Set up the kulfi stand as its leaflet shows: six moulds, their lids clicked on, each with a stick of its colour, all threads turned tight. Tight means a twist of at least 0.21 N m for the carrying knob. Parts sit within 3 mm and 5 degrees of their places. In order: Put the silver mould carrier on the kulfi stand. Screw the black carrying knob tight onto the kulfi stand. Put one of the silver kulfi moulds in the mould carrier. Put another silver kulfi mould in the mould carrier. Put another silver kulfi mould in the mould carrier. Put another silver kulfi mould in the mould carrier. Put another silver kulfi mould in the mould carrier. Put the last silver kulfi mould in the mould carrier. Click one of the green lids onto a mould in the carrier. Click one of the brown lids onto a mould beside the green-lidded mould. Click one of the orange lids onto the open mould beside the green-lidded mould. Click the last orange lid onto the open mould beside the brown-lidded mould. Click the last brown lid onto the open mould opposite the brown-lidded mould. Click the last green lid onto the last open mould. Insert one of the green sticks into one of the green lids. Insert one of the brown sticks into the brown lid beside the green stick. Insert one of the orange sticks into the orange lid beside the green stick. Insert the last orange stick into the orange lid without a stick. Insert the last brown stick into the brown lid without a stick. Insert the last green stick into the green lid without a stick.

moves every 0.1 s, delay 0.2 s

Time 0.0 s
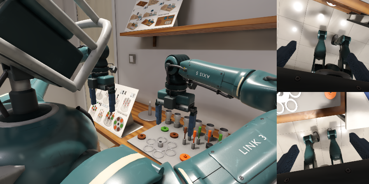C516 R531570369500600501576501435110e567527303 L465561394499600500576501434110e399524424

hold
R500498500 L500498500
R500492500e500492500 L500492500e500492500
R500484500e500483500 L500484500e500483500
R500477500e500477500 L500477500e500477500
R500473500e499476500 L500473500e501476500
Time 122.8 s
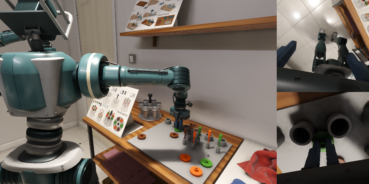C516 R562624465500600501570501429013e541533402 L368536475499600500600501492110e297499459

R494459508500502501500
R488455516500504501500
R482456525499506500500
R477460531499507500500
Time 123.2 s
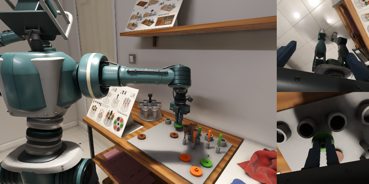C516 R561614466500600501569501428013e541531398 L368536475499600500600501492110e297499459

R473465536499508500500e500499526
R472469538500509500500e498496531
R471472540500510500500e496495535 Le500502502
R471474539500510500500
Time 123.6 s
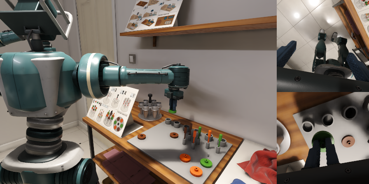C516 R552596478500600500562500421013e541531405 L368536475499600500600501492110e297499459

R470474541500510499500
R469476541500510500500
R469478542500510500500
R468481542500510500500
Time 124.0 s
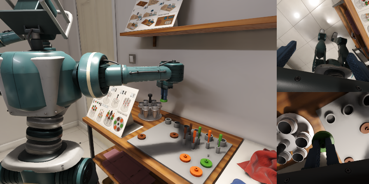C516 R540585496500600500549500413013e539529420 L368536475499600500600501492110e297499460

R467485543500510500500
R467489544500510500500
R468497543500510499500
R470508540501510499500
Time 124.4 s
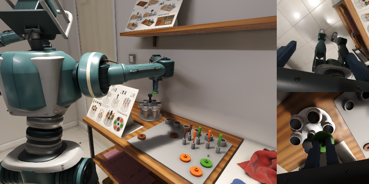C516 R527576514499600500536500407013e531527439 L368536475499600500600501492110e297499460

R476523532501508499500
R483533523501505500500
R491535513500503500500
R497528505
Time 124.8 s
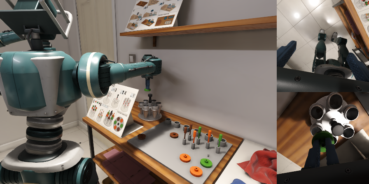C516 R516579531500600500522500403013e519528456 L368536475499600500600501492110e297499460

R499516501
hold
hold
hold
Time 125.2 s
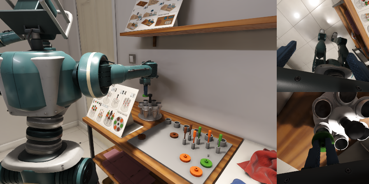C516 R513591535500600499520499402013e515533460 L368536475499600500600501492110e297499460

hold
R501509500
R502517500501500500500
R502519500
R501514500
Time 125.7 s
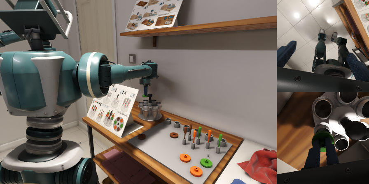C516 R513592535500600500520500402013e515533460 L368536475499600500600501492110e297499460

R500511499
R500509500
R500509500
R500510500
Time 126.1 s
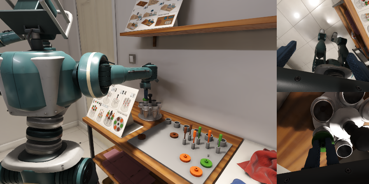C516 R514598534500600501520500402013e515536459 L368536475499600500600501492110e297499460

R500511500
R500515500
R500516500
R500514500
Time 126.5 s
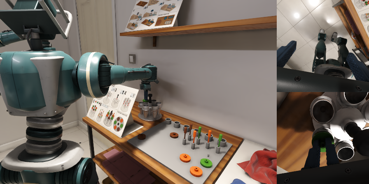C516 R514600535500600501520501402013e515537460 L368536474499600500600501492110e297499460

R500506500
R500499500
R499492500
R499488500
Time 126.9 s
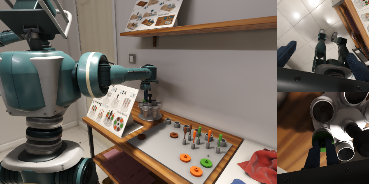C516 R514601535500600501520501402013e515538460 L368536474499600500600501492110e297499460

R499490499
hold
R501499500
hold
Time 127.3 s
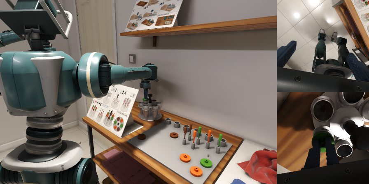C516 R513597534500600501520501402013e515536459 L368536475499600500600501492110e297499460

hold
hold
hold
R499504500
R499507500
